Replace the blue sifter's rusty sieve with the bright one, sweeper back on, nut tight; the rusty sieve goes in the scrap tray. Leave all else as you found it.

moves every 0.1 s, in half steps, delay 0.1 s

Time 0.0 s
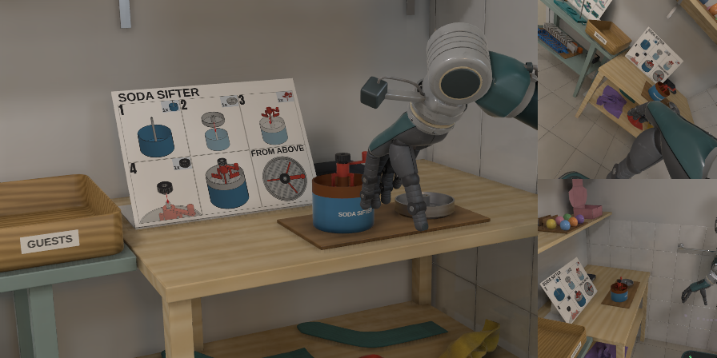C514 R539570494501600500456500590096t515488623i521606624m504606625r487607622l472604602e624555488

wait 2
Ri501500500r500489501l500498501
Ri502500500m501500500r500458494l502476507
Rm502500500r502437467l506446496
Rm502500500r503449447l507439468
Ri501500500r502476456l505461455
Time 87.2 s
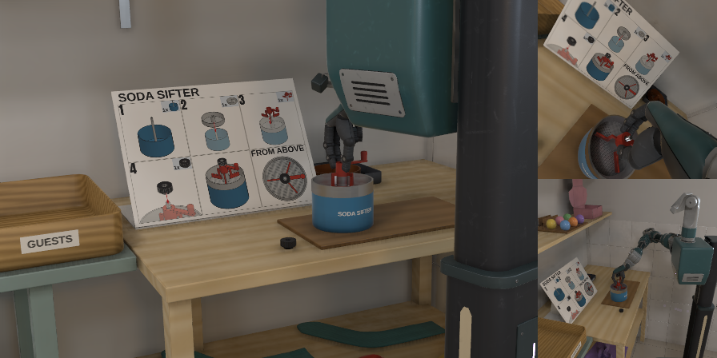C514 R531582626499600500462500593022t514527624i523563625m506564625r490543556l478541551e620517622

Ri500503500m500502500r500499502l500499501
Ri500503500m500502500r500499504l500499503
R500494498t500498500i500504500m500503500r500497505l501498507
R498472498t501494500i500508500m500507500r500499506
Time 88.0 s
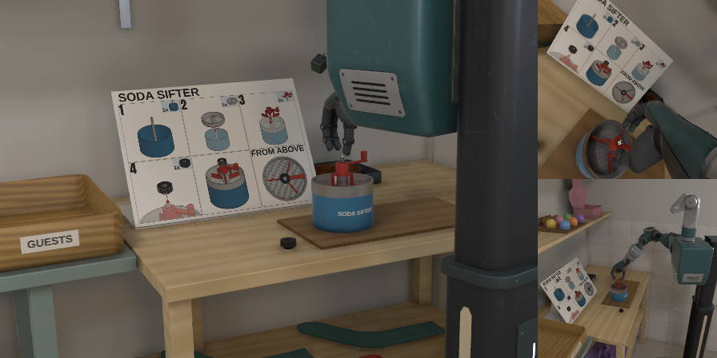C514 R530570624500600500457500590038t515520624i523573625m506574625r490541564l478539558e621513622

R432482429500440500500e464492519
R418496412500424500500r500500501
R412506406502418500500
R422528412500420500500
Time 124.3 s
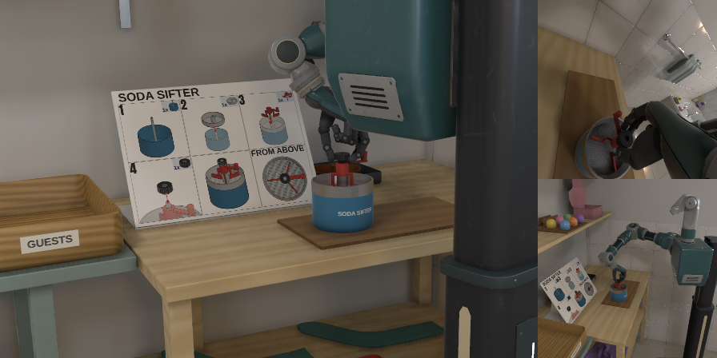C514 R532578625500600500597500476026t515524624i524566625m506564626r490540566l479540559e581503632

Ri500495500m500499500
Ri500495500
Rt501508498i499498499m500496498
R498500498500516500500t501517496i499495498m500491497r500500497l500500498
R498500498500542500500t502521494i498492497m500489496
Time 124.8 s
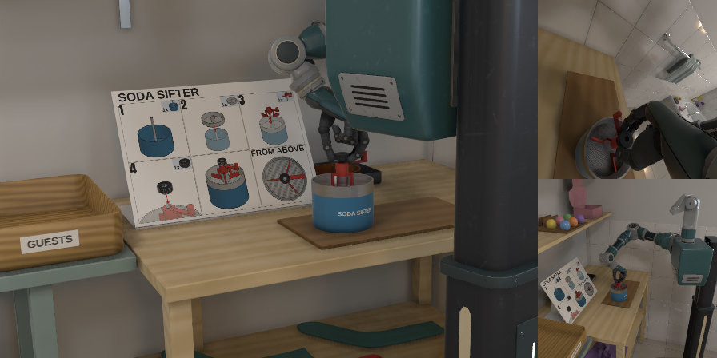C514 R532578625500600500596500472022t515526624i524563625m506563625r490540566l479540559e581503632

R500500498500574500500t502519495r500500497l501500497e524510500
R500500498502600502500t502518495r500500497
R500500498502614500500t502520494i499490497m499488495r500500497l501501498e559510495
R500500500500620500500t502523493i498488496m499487494r500500497l500500498
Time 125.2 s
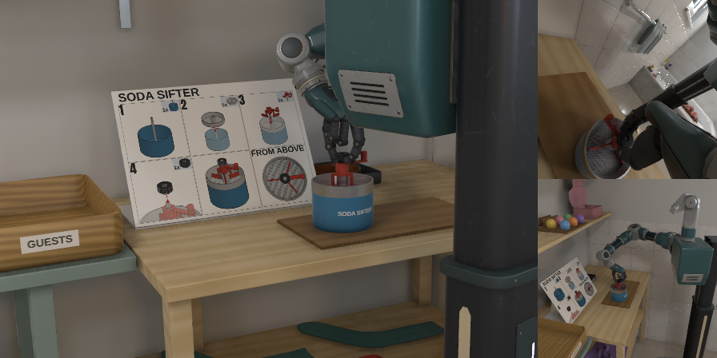C514 R532578625500600500560500420021t515527624i524563625m507563626r490540562l479540556e589505632

R500500500500622500500t503525492i498487496m499486494r500500497l500500498e584506486
R502500500500622502500l500500498
R502500500502622502500r500501497l500501498
R502500500502622500500l500501498e604504463
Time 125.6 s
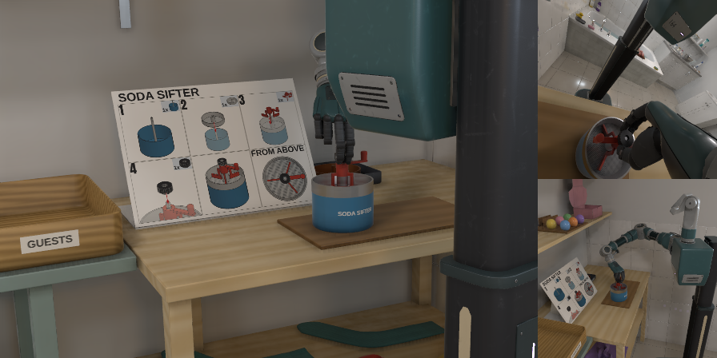C514 R532578625500600500479500402020t514527624i524563625m507563626r490540559l479540553e607507628

R502500500500620500500
R502502500500620500500
R502500500502612502500i498487495r500501499l500501499
R502500498502596502500
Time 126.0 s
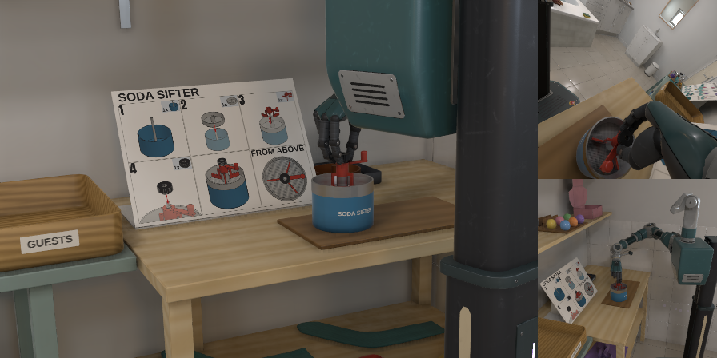C514 R532578625501600500414500449020t515528624i524563626m507563626r490541557l478541552e626507619

R502500498502584502500
R502500498500578500500r499502499
R502500498500574500500
R500502496502570498500
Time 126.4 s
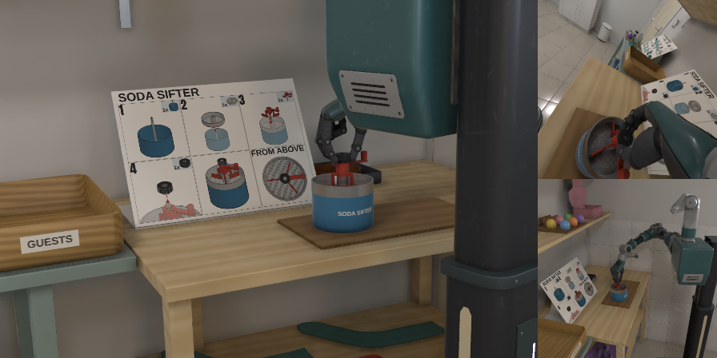C514 R532578626500600499400500504020t516528624i525563625m507563626r490543556l478542551e634508614

R500502496502568498500
R500502496500572498500
R502502496500574500500e487502513
R500502496502576500500
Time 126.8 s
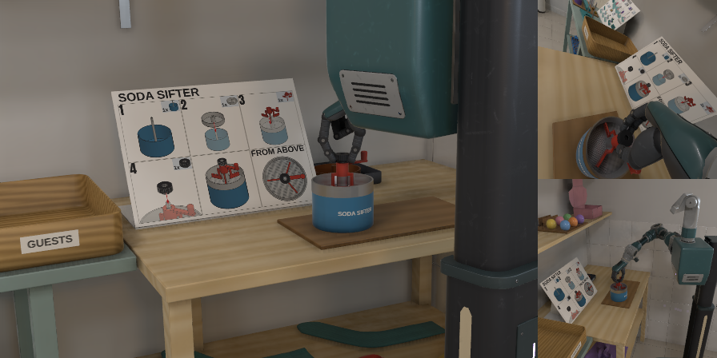C514 R532578626500600499414500551020t516528624i525563625m507563626r490543556l478542551e633509614

R500502496502588498500
R500502496500602498500e421502553
R500502496500612498500
R500502496500616498500e376504559
